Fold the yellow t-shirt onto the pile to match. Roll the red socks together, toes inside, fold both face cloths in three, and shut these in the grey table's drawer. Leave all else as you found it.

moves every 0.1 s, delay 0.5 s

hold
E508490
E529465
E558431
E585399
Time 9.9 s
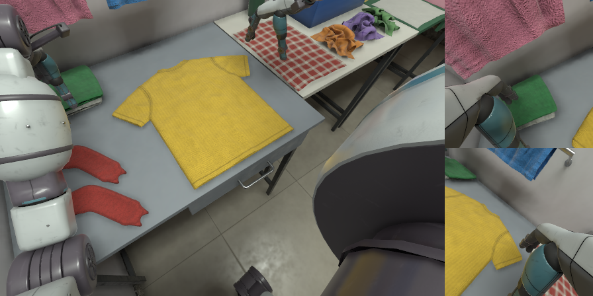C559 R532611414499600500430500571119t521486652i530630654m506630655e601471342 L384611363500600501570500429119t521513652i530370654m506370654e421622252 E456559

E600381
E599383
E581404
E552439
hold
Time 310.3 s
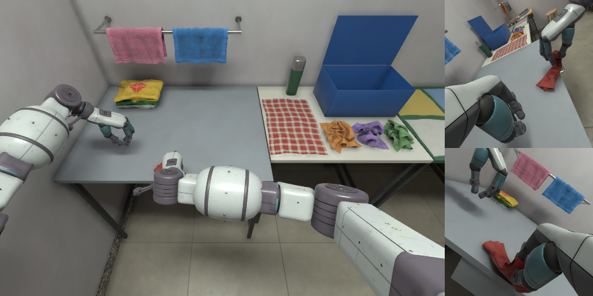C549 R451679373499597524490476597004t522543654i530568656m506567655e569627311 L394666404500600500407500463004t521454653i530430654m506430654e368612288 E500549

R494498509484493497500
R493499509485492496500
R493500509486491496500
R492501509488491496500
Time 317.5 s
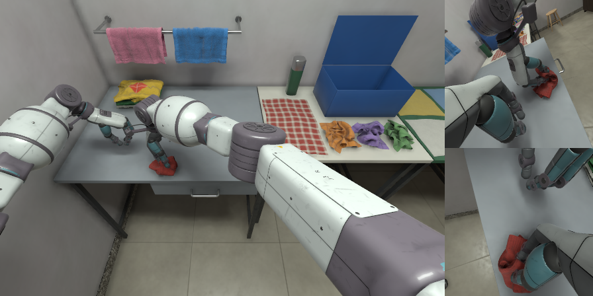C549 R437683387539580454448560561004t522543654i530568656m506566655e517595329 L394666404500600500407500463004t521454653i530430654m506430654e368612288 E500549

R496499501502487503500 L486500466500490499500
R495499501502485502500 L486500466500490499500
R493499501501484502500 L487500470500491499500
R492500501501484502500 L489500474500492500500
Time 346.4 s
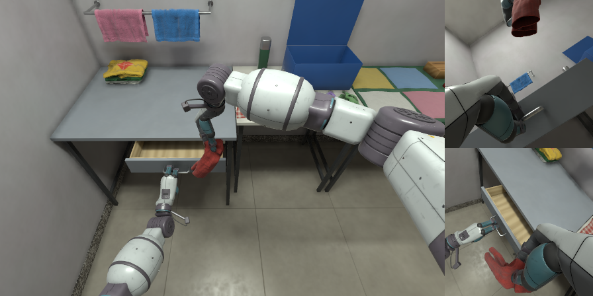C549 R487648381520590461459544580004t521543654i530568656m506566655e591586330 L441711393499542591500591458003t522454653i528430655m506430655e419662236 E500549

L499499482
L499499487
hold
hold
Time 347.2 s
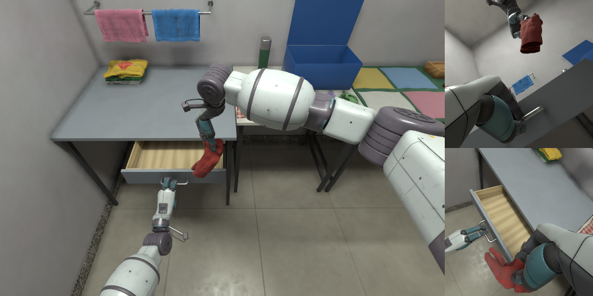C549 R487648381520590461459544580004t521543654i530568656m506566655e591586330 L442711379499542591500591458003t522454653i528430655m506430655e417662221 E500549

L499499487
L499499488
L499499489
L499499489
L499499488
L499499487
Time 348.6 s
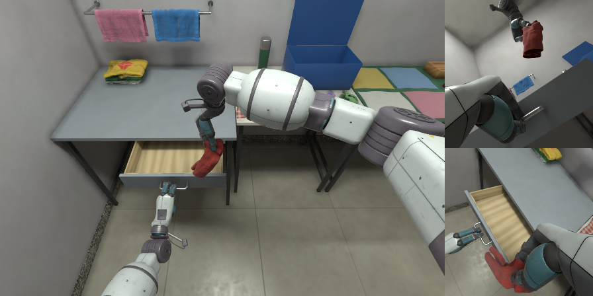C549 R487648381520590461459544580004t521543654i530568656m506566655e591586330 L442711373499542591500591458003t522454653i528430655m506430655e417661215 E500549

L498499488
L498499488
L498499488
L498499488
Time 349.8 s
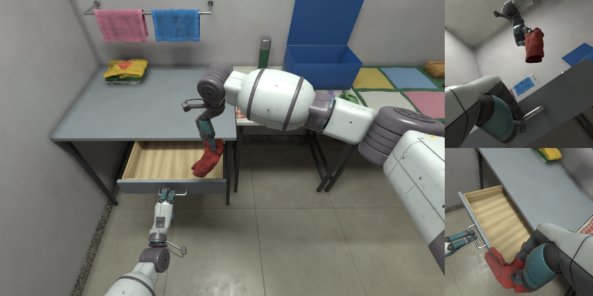C549 R487648381520590461459544580004t521543654i530568656m506566655e591586330 L442711365499542591500591458003t522454653i528430655m506430655e416660208 E500549

L498499488
L498499488
L498499488
L498499488
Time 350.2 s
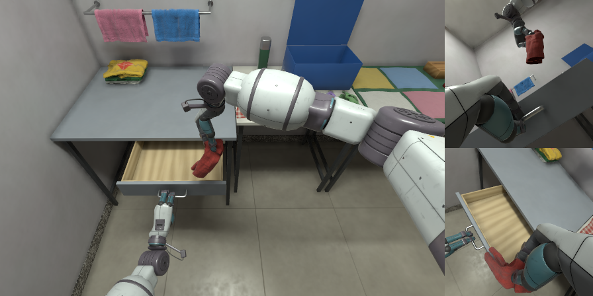C549 R487648381520590461459544580004t521543654i530568656m506566655e591586330 L442711363499542591500591458003t522454653i528430655m506430655e415660206 E500549

L498499488
L498499488
L498499488
L498499488t503465484i500524489
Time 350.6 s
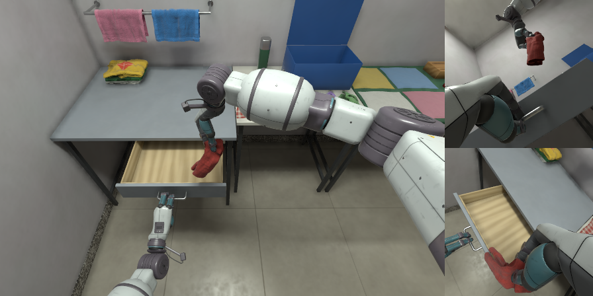C549 R487648381520590461459544580004t521543654i530568656m506566655e591586330 L442711360499542591500591458003t522454653i528430655m506430655e415660204 E500549

L498499488
L499499488
L500500487
hold
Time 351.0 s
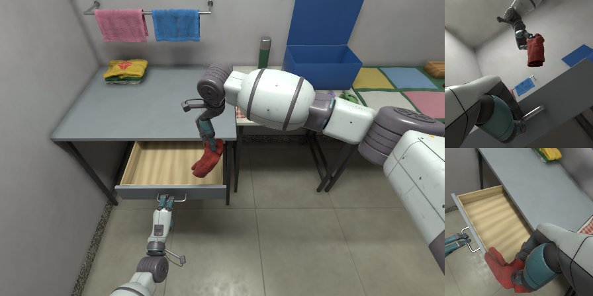C549 R487648381520590461459544580004t521543654i530568656m506566655e591586330 L442711358499542591500591458003t522454653i528430655m506430655e415659202 E500549

L500500492
Lt502463483i488524488m500511494
L501500494
hold
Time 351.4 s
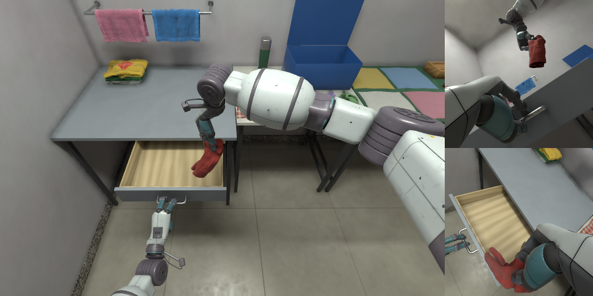C549 R487648381520590461459544580004t521543654i530568656m506566655e591586330 L441711355499542591501591458003t525455653i541432655m506431655e415659199 E500549

Lt504465483i497524488m501513493
hold
hold
L499499495
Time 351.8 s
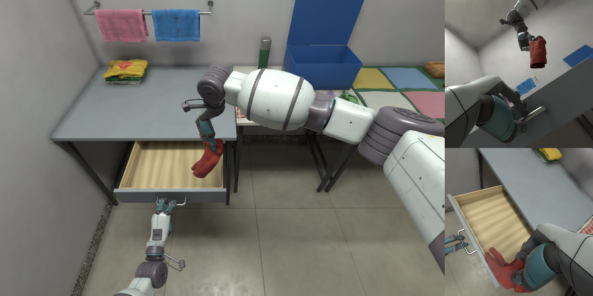C549 R487648381520590461459544580004t521543654i530568656m506566655e591586330 L441711354499542591501591458003t524455653i539431655m506431655e415658198 E500549

L500499499
hold
hold
hold
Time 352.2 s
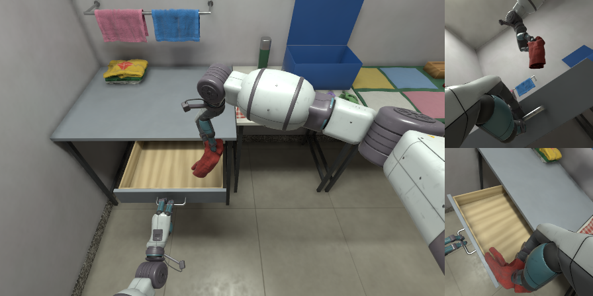C549 R487648381520590461459544580004t521543654i530568656m506566655e591586330 L442711354499542591500591458003t523454653i530430654m505430655e415658198 E500549

hold
L500500500
hold
hold
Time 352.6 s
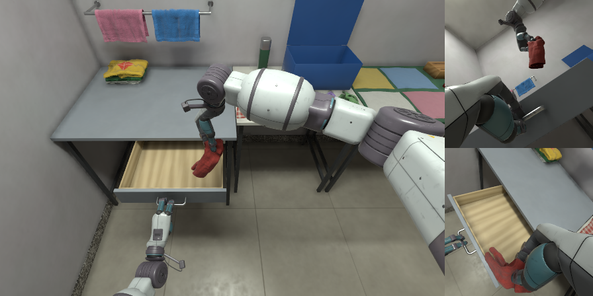C549 R487648381520590461459544580004t521543654i530568656m506566655e591586330 L442711354499542591500591458003t523454653i531430654m505430654e415658199 E500549

hold
hold
hold
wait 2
R500503504502500501500 Lt502474490i498517493m501509496
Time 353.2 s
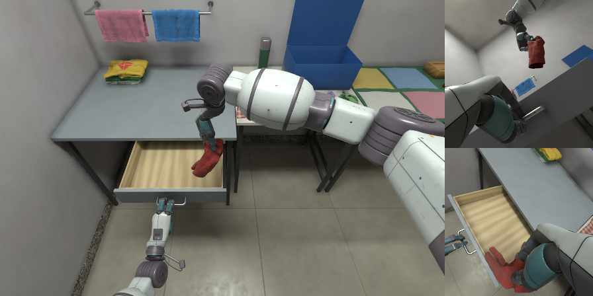C549 R487648381520590461459544580004t521543654i530568656m506566655e591586330 L442711355499542591500591458003t523454653i531431654m505430654e415658199 E500549

R501505508503500502500 Lt500492498i499505499m501503499
R501506511504500502500 Lt500501500i501500500m500499500
R502506512505500502500 Li501499500
R501507512506500503500 Lt500500499m500499499
R501508512506500503500 Lt500500499i500499500m500499500
R501508512506500503500 Lt500502500i500497500m500497500
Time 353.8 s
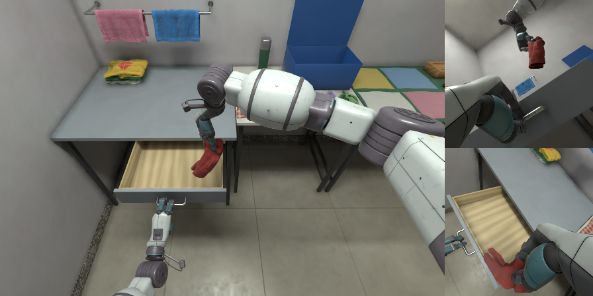C549 R487648382519591462458542581004t521543654i530568656m506566655e591587330 L442711355499542591500591458004t523454653i530430654m505430654e415658199 E500549

R501509512506500503500 L500500498t500507500i500492500m500492500
R501511513507500504500 L499499489t499510500i500489500m500490500
R501512514508500504500 L499497478t499511500i499488500m501489500
R502513514509500504500 L499496473t499510500i499489500m501490500
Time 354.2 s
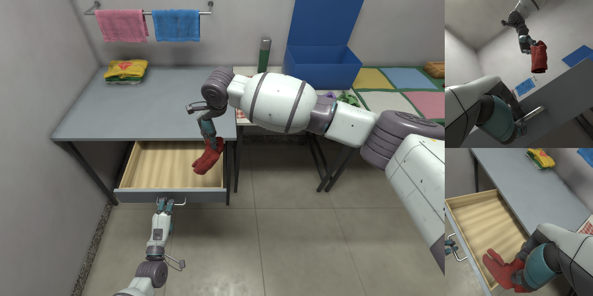C549 R487651388515594469457534583004t521543654i530568656m506566655e593589329 L442711355499542591500591458008t523457653i531428655m505428654e415658199 E500549

R501514514509500504500 L499495476i499494500
R501516514510500505500 L498494482
R501518515510500505500 L496493487499500500500
R502521514511500505500e508513490 L494490492497502500500
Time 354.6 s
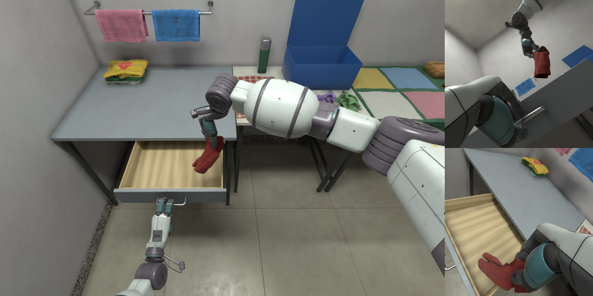C549 R487655393511597477455526586004t521543654i530568656m506567655e594591327 L441711352499542591500591458024t522464653i531420655m505420654e415658197 E500549

R501522513511500506500 L492486496494505500500
R501524513511500506500 L489480499492507501500
R500528512511500506500 L488475499491507501500
R500531512511500505500 L487470499490507501500
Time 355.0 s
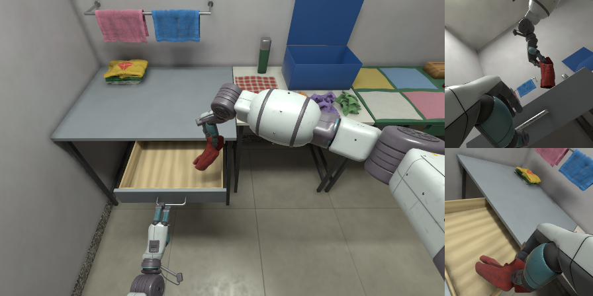C549 R487661399506599489454512588004t521543654i530568656m506567655e596595325 L441708343499542591500591458040t522472653i530412655m506412654e414655189 E500549

R500534511511500505500 L486467499489508501500
R501533509511500506500 L485463500488509502500
R501531505510500505500e498526481 L484463500488509502500
R499527498e497519486 L485468500488510502500
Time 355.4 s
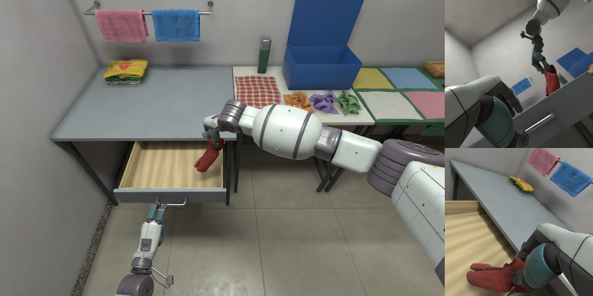C549 R487669405498600503454497589004t521543654i530568656m506567655e598601320 L438702341505550586496586450040t522472653i530412655m506412654e407651183 E500549

R496522493501500500500e494512493 L485473501488511503500
R494520488498500499500e494509496 L484477505489512505500
R493519485497500499500e495508496 L484479509489512506500
R493516483497500498500e496506497 L484480517490513507500
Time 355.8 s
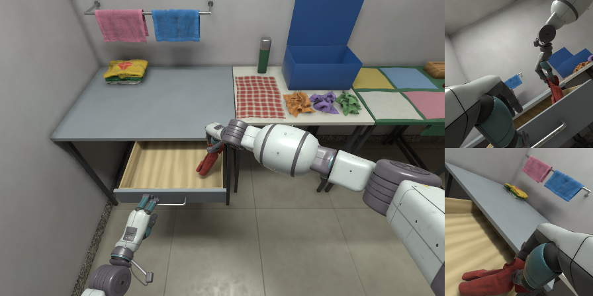C549 R487684410490598518455479587004t521543654i530568656m506567655e598613312 L433687340514565574486576436040t522472653i530412655m506412654e393642178 E500549

R493514483496500498500 L484480522490513507500
R493513482495500497500 L483482526490513507500e436450562
R493512483493500497500 L483484529490512507500e446450564
R493510483493500496500 L483486533490512506500e459457563
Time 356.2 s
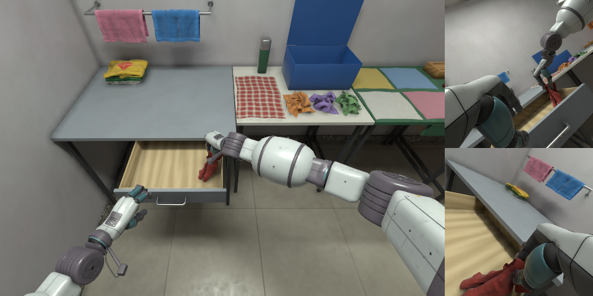C549 R486691407491598518455480587004t521543654i530568656m506567655e596617311 L428679341520576562473565429040t522472653i530412655m506412654e379635181 E500549

R493509483493500496500 L484487535490511506500e476472557
R494509483493500497500 L485488536491511506500e489485552
R495505486493500497500 L487488537492511506500e497494549
R496505488493500497500 L488490537492510505500
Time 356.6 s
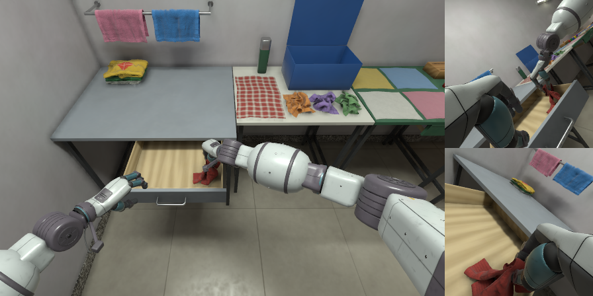C549 R483697400494599512455486588004t521543654i530568656m506567655e594619310 L422672349521586547455551427040t522472653i530412655m506412654e354619201 E500549

R495506490493500497500 L489493536492509504500
R496503493493500497500 L489493535493508504500
R497502493494500497500 L491495533494507504500
R498503493494500497500 L491497530495507504500
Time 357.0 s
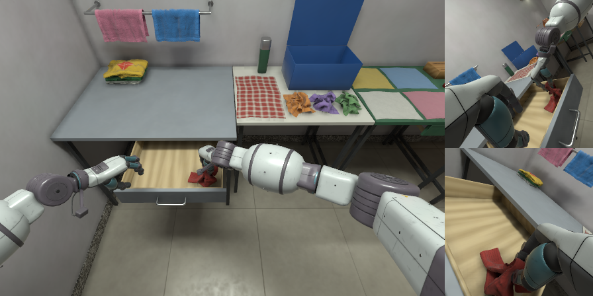C549 R481700393499600503454497589004t521543654i530568656m506567655e591619311 L416667362520593532439537430040t522472653i530412655m506412654e343607224 E500549

R498503493495500497500 L492498528495506504500
R497502495495500497500 L493497526495505504500
R497502495495500497500 L494498524496505503500
R498502496495500498500 L494499523496505503500
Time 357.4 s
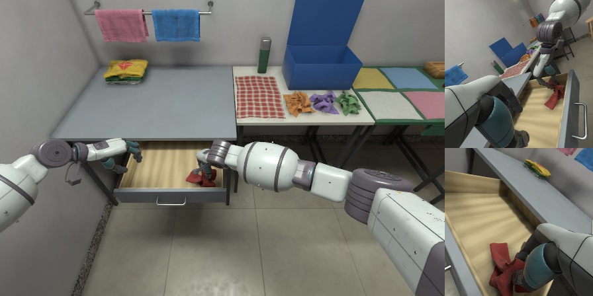C549 R479702388503600493454507589004t521543654i530568656m506567655e588618313 L411664375517596520429526435040t522472653i530412655m506412654e345609242 E500549

R499501496496500498500 L495500521497504503500
L497499514498502502500
R499500499 L498499505499501501500
R500500499499500500500
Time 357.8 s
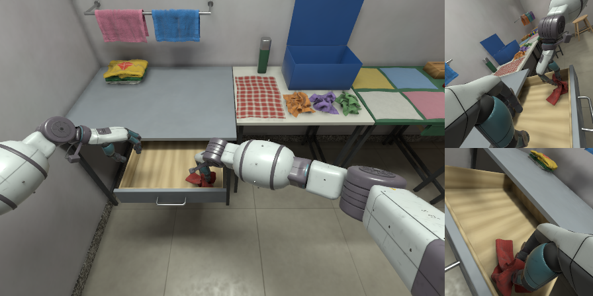C549 R478704386507599486455515588004t521543654i530568656m506566655e585617315 L407663386514598512422518440040t522472653i530412655m506412654e351611257 E500549

hold
hold
hold
hold
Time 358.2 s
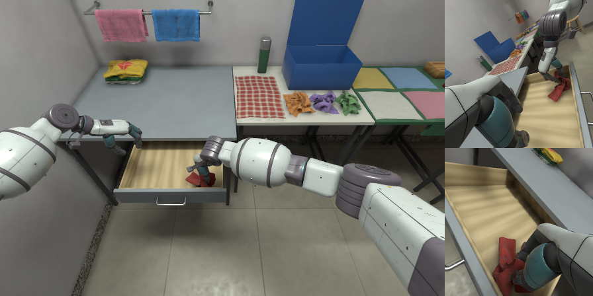C549 R478704384509598482455520587004t521543654i530568656m506566655e583617316 L405663393512599507419514443040t522472653i530412655m506412654e355611267 E500549

hold
R499499502500498500500 L500500500
R498498504501496500500
R498497505501494500500
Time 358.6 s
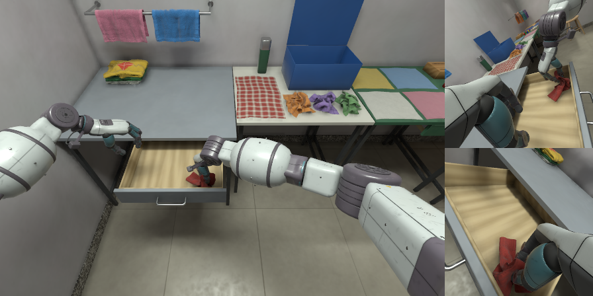C549 R478704384509598481455521587004t521543654i530568656m506566655e583616316 L405663393512599507419514443040t522472653i530412655m506412654e355611268 E500549

R498498505500494501500
R498497505500493501500
R497496505501493501500e499492506
R497496505501492501500
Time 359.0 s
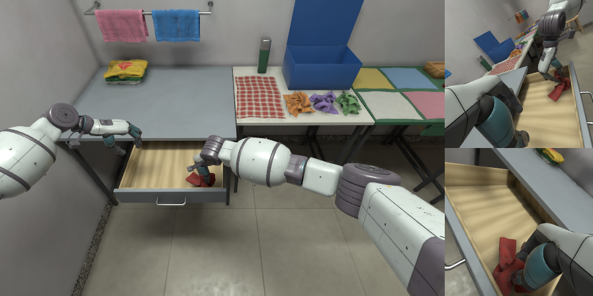C549 R478704384510598482454521586004t521543654i530568656m506566655e583616316 L405663393512599508419514443040t522472653i530412655m506412654e355611268 E500549

R497496507501492501500
R496498506500491500500
R496497506500490500500
R495496507501489501500
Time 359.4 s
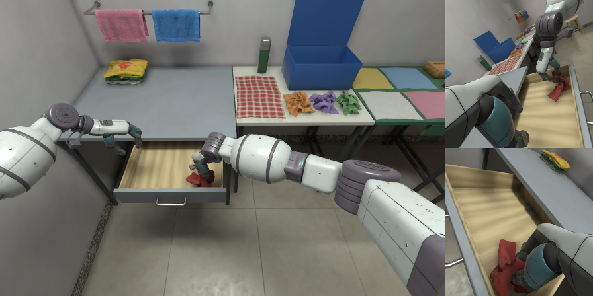C549 R477703386511598483446520582004t521543654i530568656m506566655e582615318 L405663393512599507419514443040t522472653i530412655m506412654e355611267 E500549

R496497507501488501500 L500500500
R494498506501487501500
R492498507500486501500
R491498508500486501500
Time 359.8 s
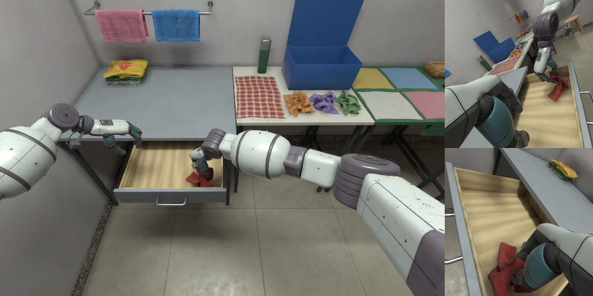C549 R475702389512598486436519575004t522543654i530568656m506566655e581612320 L405663393512599507419514443040t522472653i530412655m506412654e355611268 E500549

R490498508500485502500
R491498507501485501500
R490498505501484501500
R491498503501484501500e487495506
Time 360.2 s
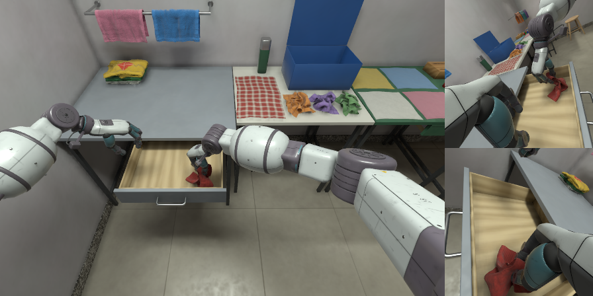C549 R474700392513599490424517563004t522543654i530568656m506566655e579610322 L405663393511599508419514443040t522472653i530412655m506412654e355611268 E500549

R493499502500484501500e488496505
R493500500500484501500e487498504
R494501499499484500500
R495500498500484499500
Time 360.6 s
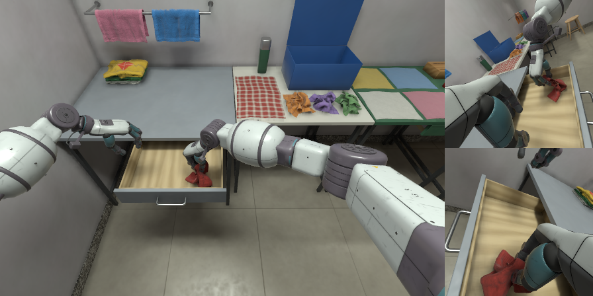C549 R469700395514599494411515544003t522543654i530568656m506566655e573608325 L405663393511599507419514443040t522472653i530412655m506412654e355611268 E500549

R495499496500485498500
R496501495500486498500
R497501495499486498500
R498501495499487498500
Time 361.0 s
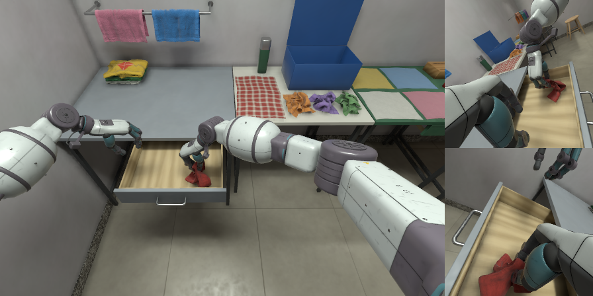C549 R467700395513599497404514525003t522543654i530568656m506566655e569607326 L405663393511599507419514443040t522472653i530412655m506412654e355611268 E500549

R501502494500489497500
R508505489500493495500
R514507484500497493500
R519508483500499492500
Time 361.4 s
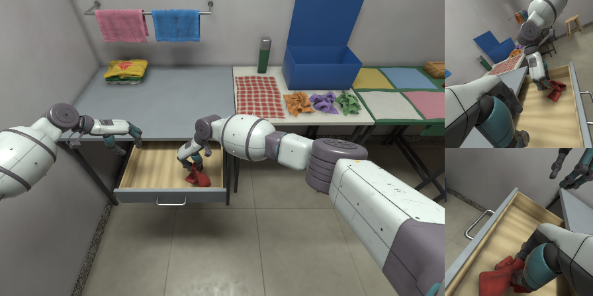C549 R465700394516599500401516505003t522543654i530568656m506566655e564606327 L405663393512599507419514443040t522472653i530412655m506412654e355611268 E500549

R521508484500499492500e515495502
R519507486500499493500e513494502
R517506488500500494500
R515504491500500494500
